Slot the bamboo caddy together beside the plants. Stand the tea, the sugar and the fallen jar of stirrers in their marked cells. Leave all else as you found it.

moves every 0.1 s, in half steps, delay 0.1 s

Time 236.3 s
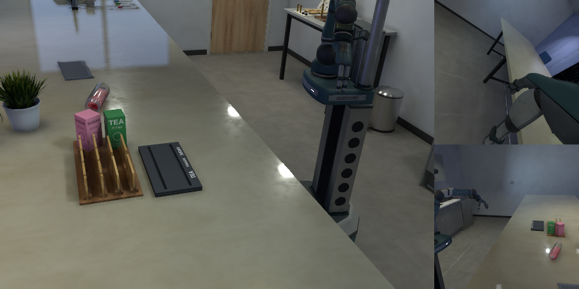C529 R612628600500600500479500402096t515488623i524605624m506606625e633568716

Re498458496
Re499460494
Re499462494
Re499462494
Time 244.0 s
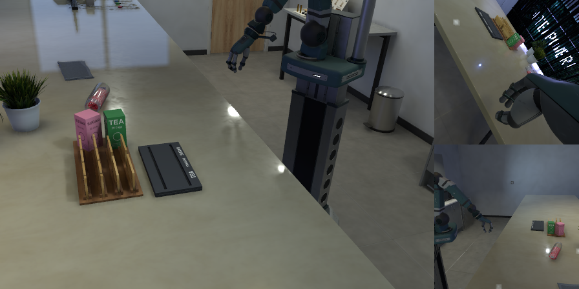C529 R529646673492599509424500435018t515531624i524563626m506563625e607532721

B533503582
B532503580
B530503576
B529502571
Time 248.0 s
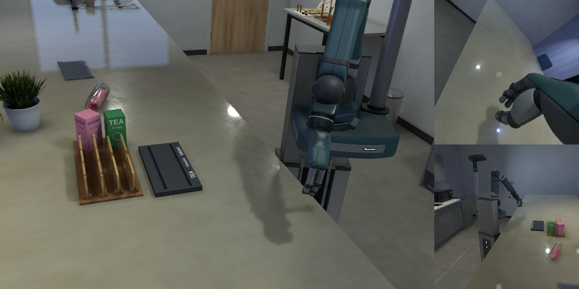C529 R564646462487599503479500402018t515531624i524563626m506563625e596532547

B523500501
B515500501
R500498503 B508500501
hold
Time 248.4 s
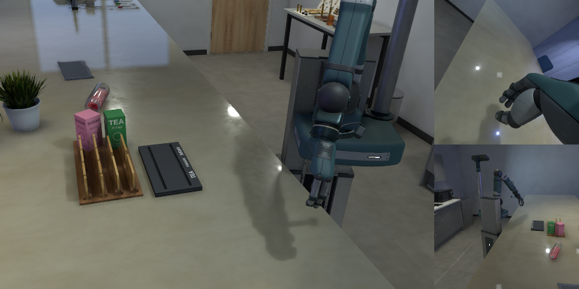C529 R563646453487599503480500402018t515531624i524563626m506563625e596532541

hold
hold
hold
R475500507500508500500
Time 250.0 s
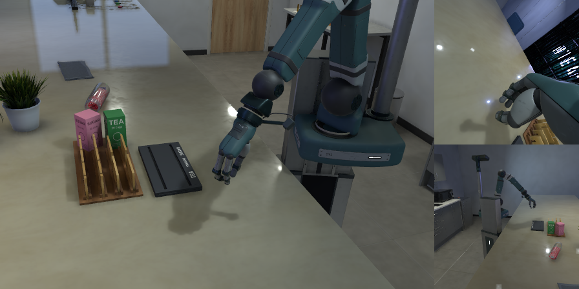C529 R509643472491599509432500426018t515531624i524563626m506563625e582534533

R392494543500522503500
R392496543502520501500
R392496543502520501500
R392496543500518500500
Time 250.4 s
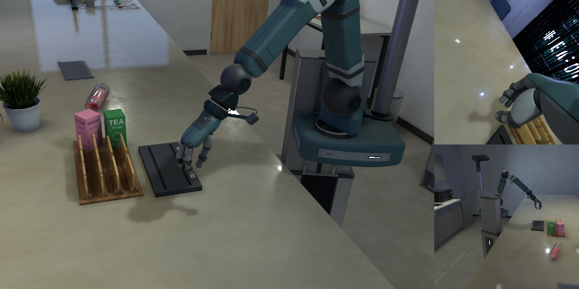C529 R490642479492599510423500436018t515531624i524563626m506563625e574536531

R393496541500516503500
R393496541500516503500
R393496541500516500500
R393496541500514500500
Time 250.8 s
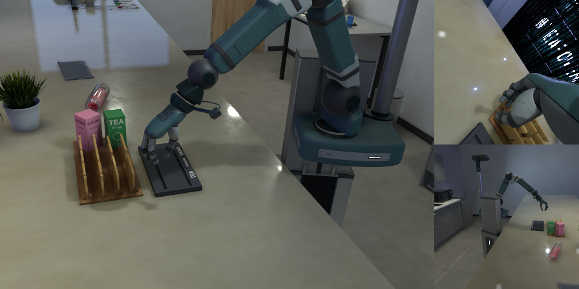C529 R465641489494599511415500448018t515531624i524563626m506563625e559543529

R395496540500512503500
R396494541500512503500
R396494541500512503500
R395496540499512502500
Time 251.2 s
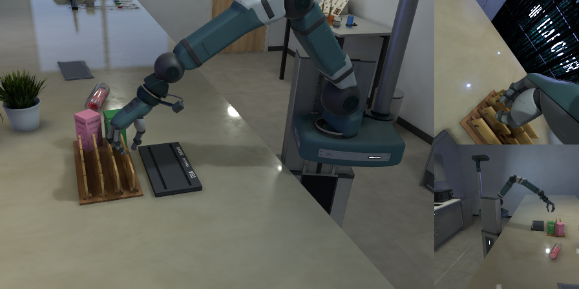C529 R443640497495599512410501456018t515531624i524563626m506563625e545551529

R396496538500510500500
R399496538502508501500
R404496537500508503500
R421496531500508503500
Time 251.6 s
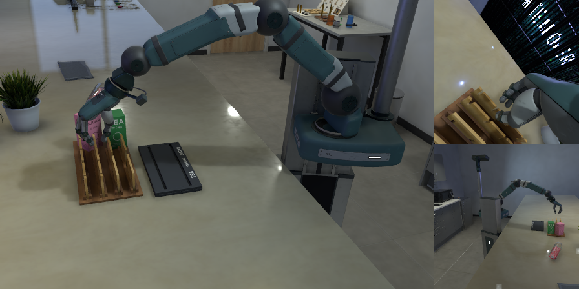C529 R424639503496599512408501462018t515531624i524563626m506563625e534561530

R442496522
R469496512
R489498505499502502500
hold
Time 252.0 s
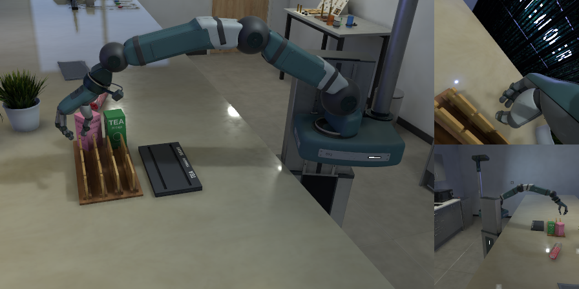C529 R411639508496599513406501465018t515531624i524563626m506563625e525573531

hold
R502522511
R502544521502502501500
R502558524
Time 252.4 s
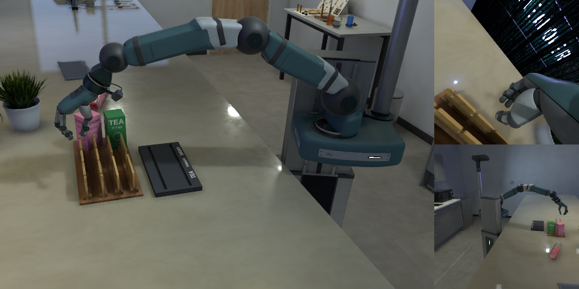C529 R411640509496599512406500466018t515531624i524563626m506563625e525573531

R502562521500502500500
R502562514500502500500
R503560507
R500552503
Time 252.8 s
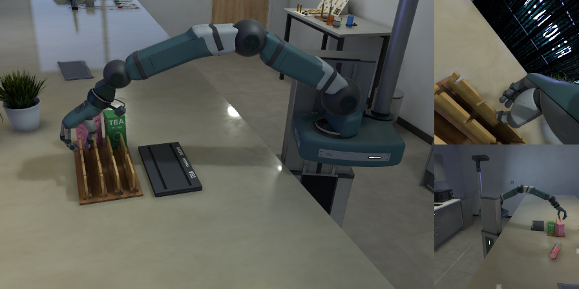C529 R412653513496599513405500468018t515531624i524563626m506563625e524575533

R500546500
R500528500
hold
hold
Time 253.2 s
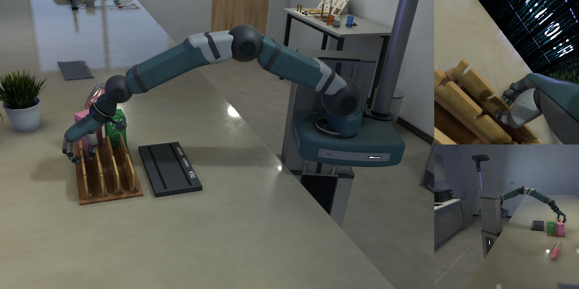C529 R412662514496599513405500468018t515531624i524563626m506563625e522579532

Rt500505500i500494500m500495500
hold
Ri500494500m500495500
Rt500504500i500494499m500495500
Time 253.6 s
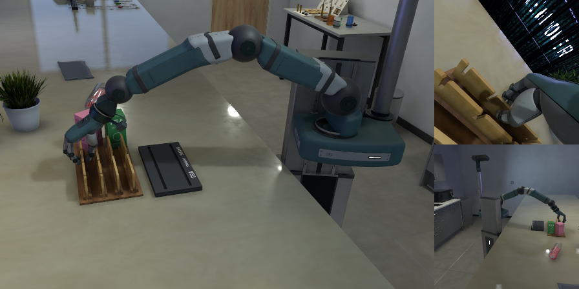C529 R412662514496599513405500468011t515534624i524559626m506560625e522579532

Rt500503500i500494500m500495500
Rt500504500i500494500m500495500
Rt500499500i499500500m500495500
Rt500504499i499497499m500499499
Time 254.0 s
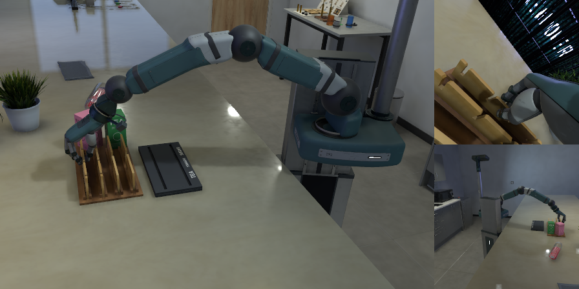C529 R412662514496599513405500468004t515536625i525554626m506555626e522579532

Rt501508497i499496498m500498498
Rt501511497i499495498
Ri499495498m500497498
Rm500496498
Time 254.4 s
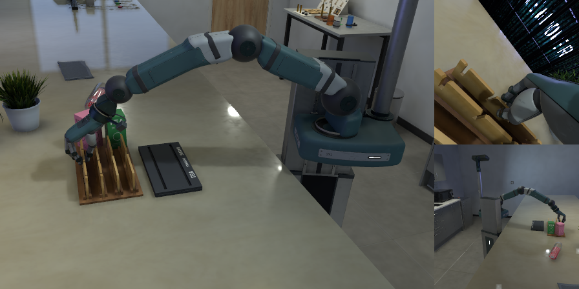C529 R412662514496599513405500468002t515537624i524554626m506554625e522579532

Ri499494498
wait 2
R500474500
R501448498
R512420497
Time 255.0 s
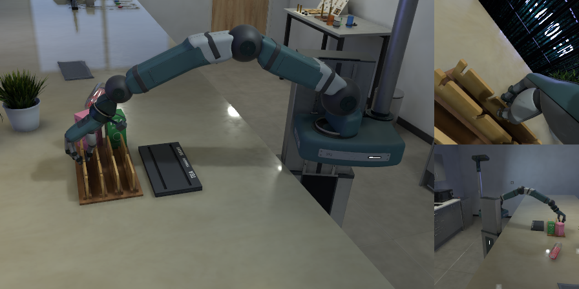C529 R411659514496599513405500468002t515537624i525554626m507554625e523576533

R528410496500498500500
R555422488502496501500
R583448484502494501500
R601476487502494501500
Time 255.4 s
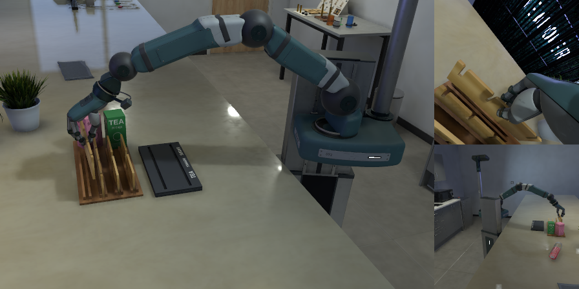C529 R417644512495599513406499466002t515537624i525553626m507554625e530566533

R606494493502494501500
R606502507502496501500
R603504525502498501500
R596504545502502501500
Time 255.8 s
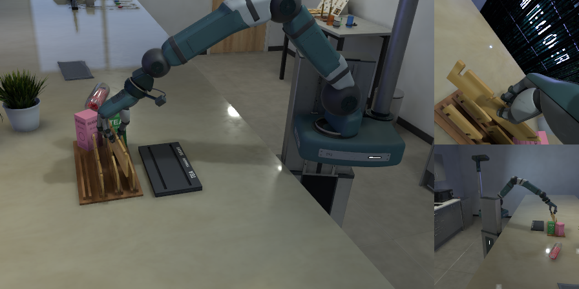C529 R442641512492599513407498462002t515537624i525553626m507554625e550547535

R588508556502506501500
R572518554500508500500
R555528547500506500500
R535540533501504498500
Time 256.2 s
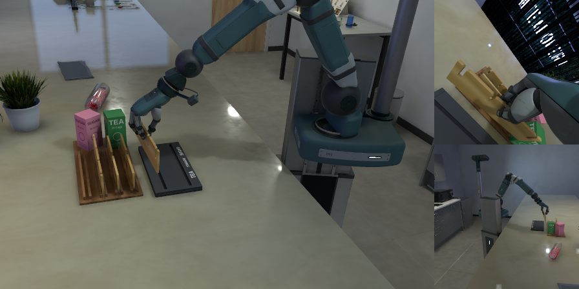C529 R457643521491599514406496465002t515537624i525553626m507554625e559541538

R522548521501502498500
R509552511
R502546504
R502528501
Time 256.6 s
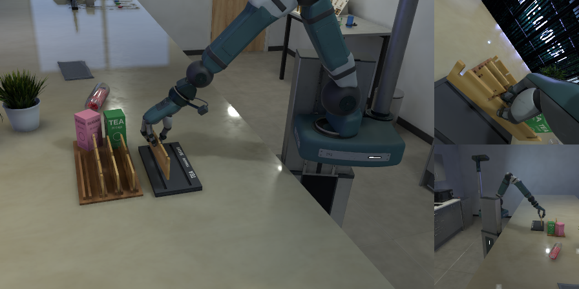C529 R463653526491598515406497467002t515537624i525553626m507554625e558542539

R500510500
hold
hold
hold
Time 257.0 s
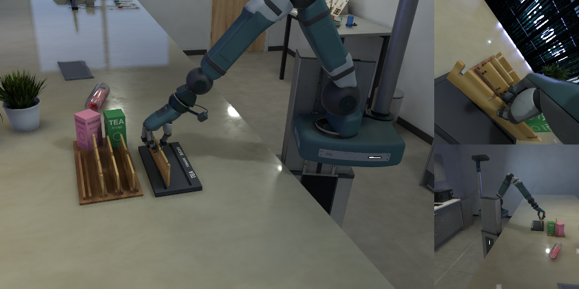C529 R463657526491598515406497467002t515537624i525553626m507554625e556543539

hold
R499502502498504499500
R498506503496506495500
R495508504496508492500
R495508504496506495500
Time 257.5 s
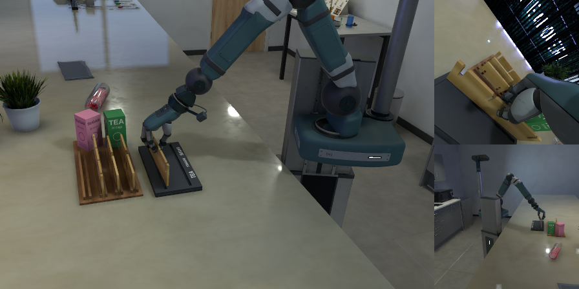C529 R463657527493599514405498469002t515537624i525553626m507554625e555543539

R498506503498504496500
hold
hold
hold
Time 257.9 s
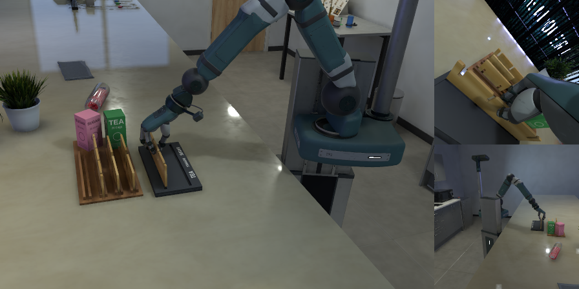C529 R462659527497599513404501472002t515537624i525553626m507554625e553544539

R500500500t502509497i498495498m499497499
R503504500
R503508500
R500510500500502500500
R500510500
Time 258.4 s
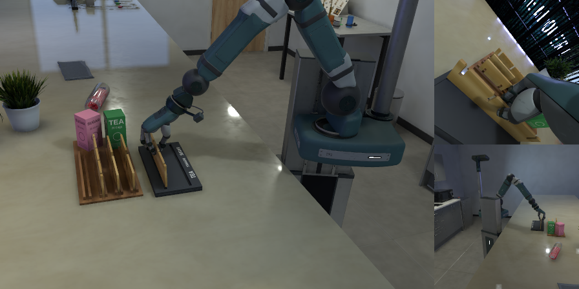C529 R462659527497599513404501472002t515537624i524554626m506555626e553545539

R500510500
R503512500500500500500
R501514498
R500514500
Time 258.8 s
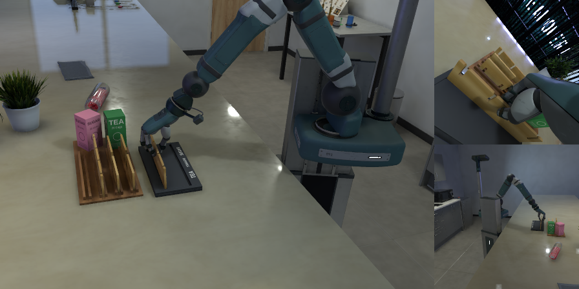C529 R462661527497599512404500473002t515537624i524553626m506555625e552545539

hold
hold
hold
R500494500
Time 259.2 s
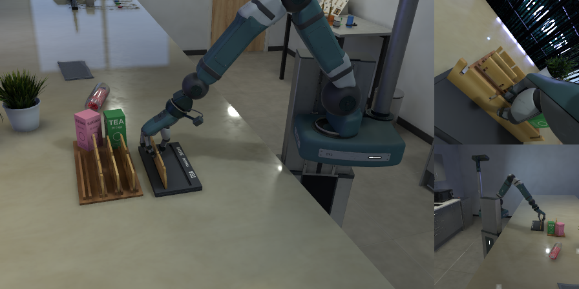C529 R462662527497599512404500473002t515537624i524553626m506555625e551546539

R500482500
R498482499
hold
R500498500
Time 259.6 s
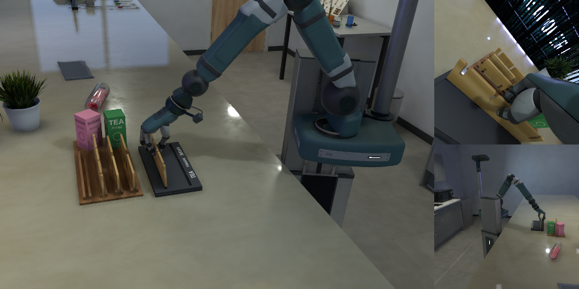C529 R462659527497599512404500473002t516537624i524553626m506555626e553545539

hold
hold
R503500500499500504500
R503500500500500507500
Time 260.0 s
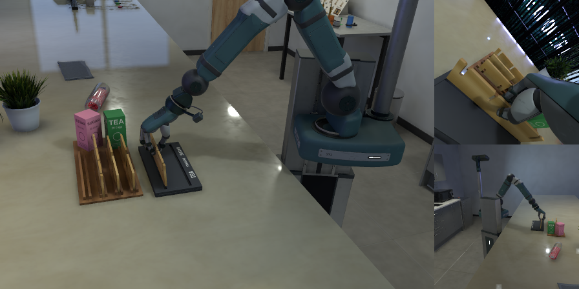C529 R462659527497599512404500473002t516537624i524553626m506555626e553545539

R503500500500498507500
R503502500500498507500
hold
R501500498500500503500t500509498m500495498
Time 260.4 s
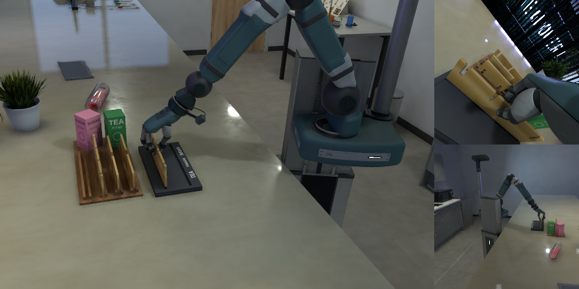C529 R462660527492599512404495472002t516537624i524553626m506555626e553544539

hold
hold
hold
R500502500
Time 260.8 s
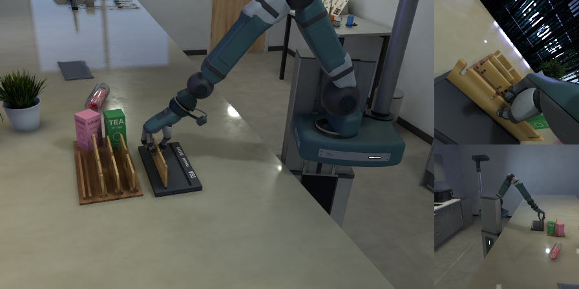C529 R463660527491599512404494472002t515537625i524553626m506555626e554544539

R499504502502500501500
R500508503
R502510501
R501508498500500500500
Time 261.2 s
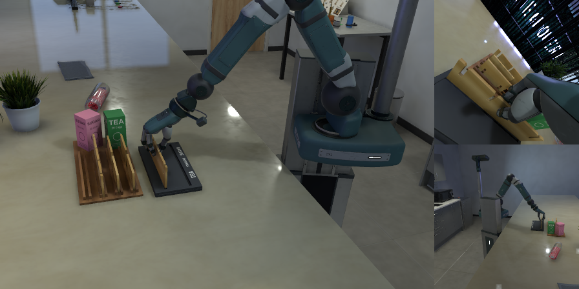C529 R462661527490599512404494472002t515537625i524553626m506555626e553544539

R501504496
R500506497
R500508500
R502510501
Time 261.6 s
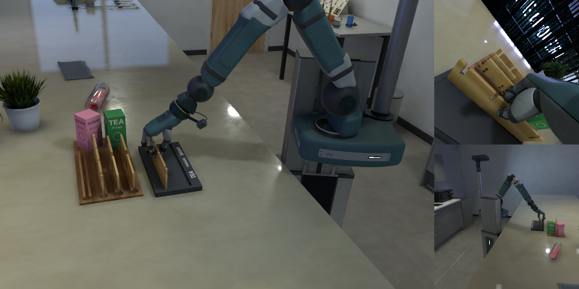C529 R462662527490599512404494472002t515537625i524553626m506555626e552545539

R500508500t501509497i499496499
R500504500
R500502500
hold
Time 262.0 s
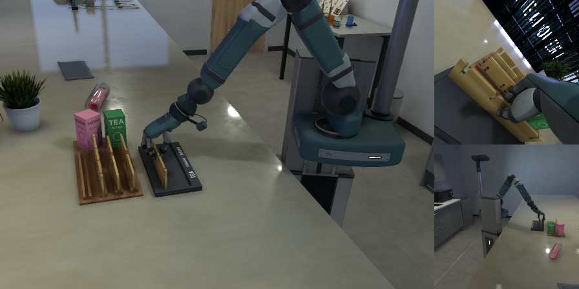C529 R462663527490599512404494472002t515537625i524554626m506555626e551546539

hold
R500500500t501512496i499494498m499494497
Rt501513496
R500498500t500504499i499498499m500498499
Rt500499500i500501500m501501500
Rt500497500i500504500m500503500
R500500500t500495500i500506500m500505500
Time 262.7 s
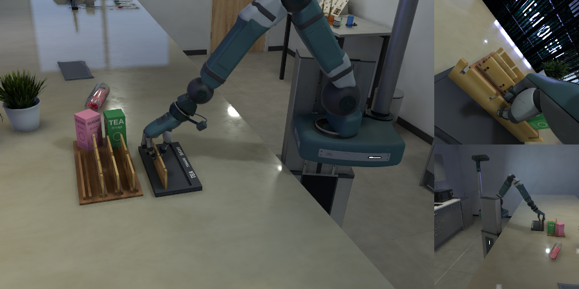C529 R462663527490599512404494472004t515536625i524555626m507556626e551546539

Rt500493499i499509499m500507499
Rt500497500i500506500m500505500
Ri500503500
R500496500
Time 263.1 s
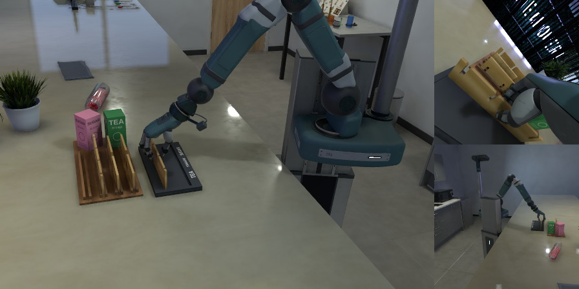C529 R462663527490599512404494472017t515531624i524563626m506562625e551546539

R500482500
R500464500i500499500m500499500
R502458501
R500460500
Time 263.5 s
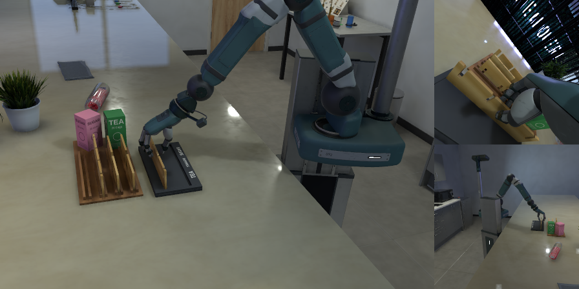C529 R462660527490599512404494472016t515531625i524562626m506562626e554544539

R500476500
hold
hold
hold
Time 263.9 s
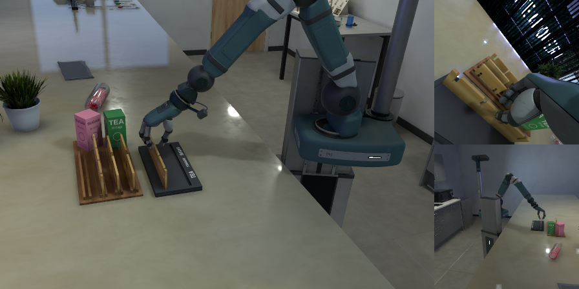C529 R463654527490599512404494472015t515532625i524562626m506562626e557542539

hold
hold
R490476497t500499500i500502500m500502500
R475456494
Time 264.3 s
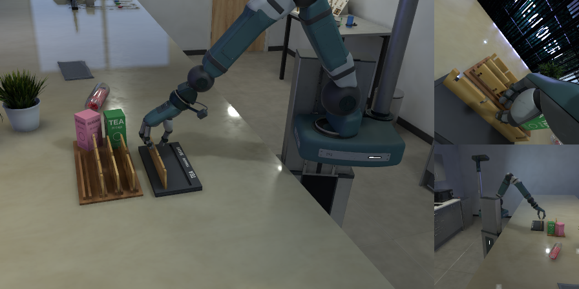C529 R463654527490599512404494472015t515532625i524562626m506562626e557542539

R443458486501498498500
R414478479501496496500
R393500474502496494500
R391514473502496497500
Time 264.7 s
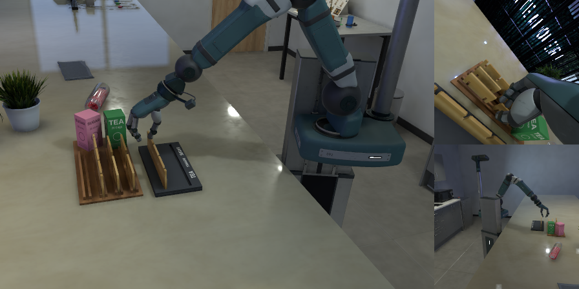C529 R452647524491599513405496470018t515531625i524563626m506563626e553544538

R396522474501496498500
R402522476501498498500
R418520480501498498500
R439516485
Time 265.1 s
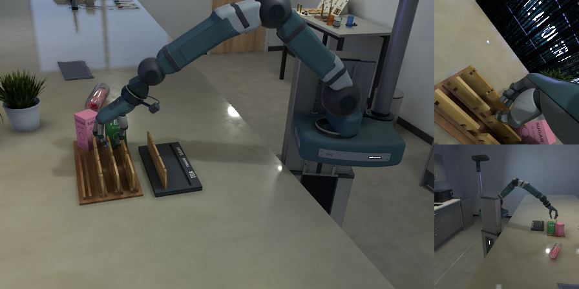C529 R427651518495599514405500468018t515531625i524564626m506563626e533561535

R469508492
hold
R500498500
R500500500500500500500
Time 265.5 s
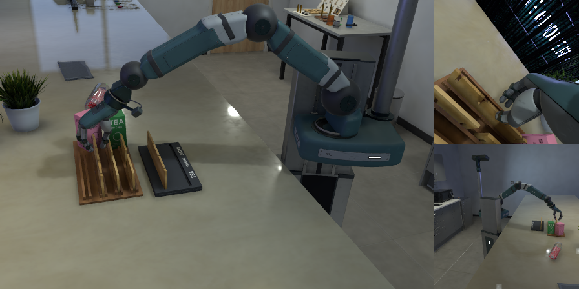C529 R421653517495599514406500467018t515531625i524564626m506563626e530565534

hold
hold
R500518500
R500538500
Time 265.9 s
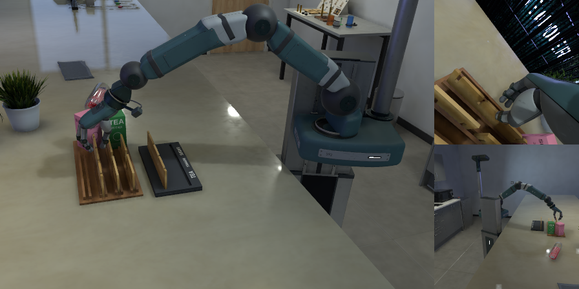C529 R421653517495599514406500467018t515531625i524564626m506563626e530566534

R499548502
R499542502
R502526501
hold
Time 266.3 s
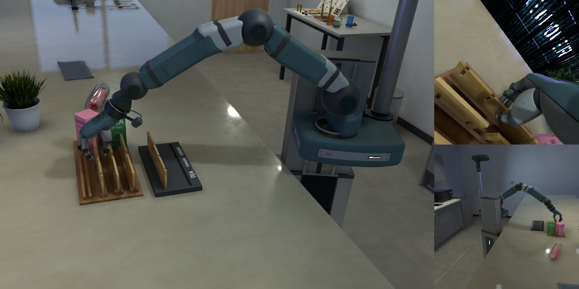C529 R421661517495599514406500467018t515531625i524564626m506563626e528569534

hold
Rt500506500i500494500m500494500
hold
Rt500506500i500493500m500494500
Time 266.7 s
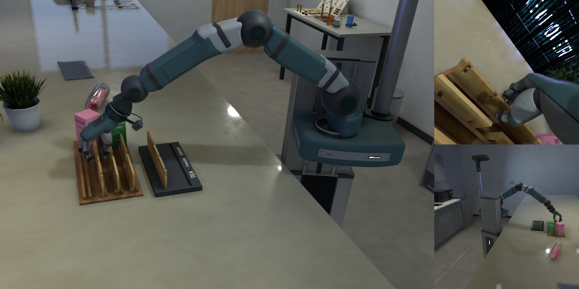C529 R421662517495599514406500467013t515533625i524561626m506561626e527569534

Rt500506499i500493499m500494499
Rt500505500i500493500m500494500
Rt500501500i500497500m500494500
Rt500504499i499498499m500499499
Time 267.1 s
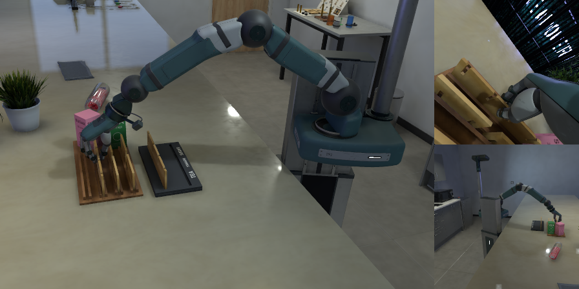C529 R421662517495599514406500467003t515537625i525555627m506555626e527569534

Rt501509497i498497498m500498498
Rt501512496i499496498m500498497
Ri499494498m500495498
hold
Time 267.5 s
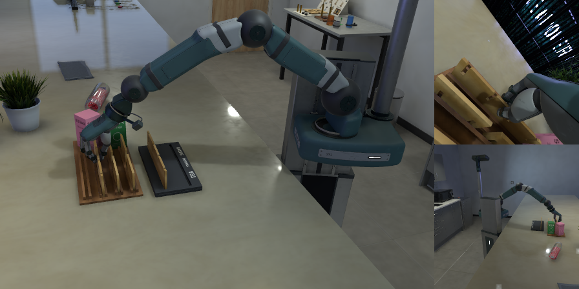C529 R421662517495599514406500467002t515538625i524555626m507555625e527569534

hold
R500472500
R503444500
R514416498
R532406496500498500500
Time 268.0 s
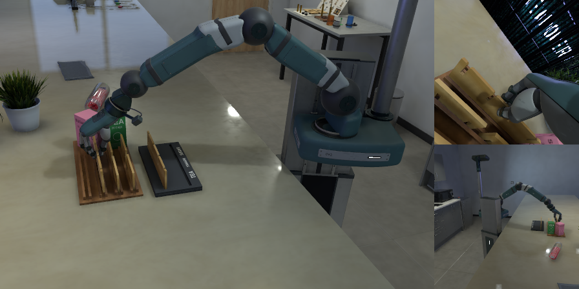C529 R421657517495599514406500467002t515538625i524554626m507555626e529566534

R560418492502494501500
R587442489502492501500
R606468490502492501500
R612482495502494501500
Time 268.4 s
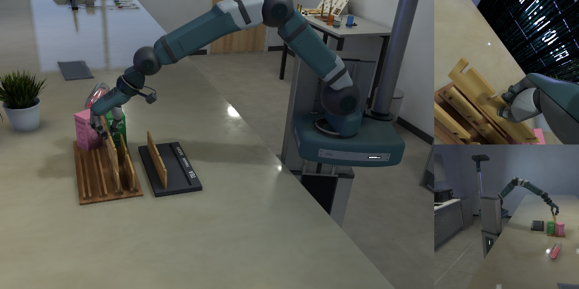C529 R433641516493599515407499464002t515538625i524554626m507555626e542553535

R612490509502496501500
R610492523502498501500
R605492539502500501500
R597494553502504501500
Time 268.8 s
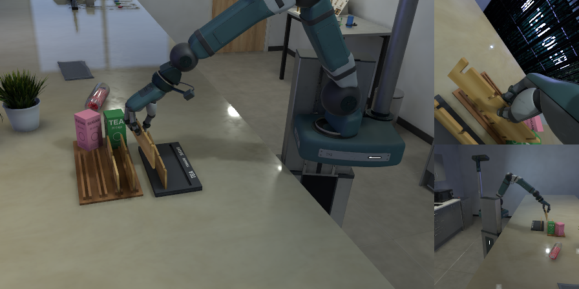C529 R459637518490598515408497461002t515538625i524554626m507555626e565538538

R587504558502506501500
R575518557503508500500
R554534544503506500500
R535546530501504498500
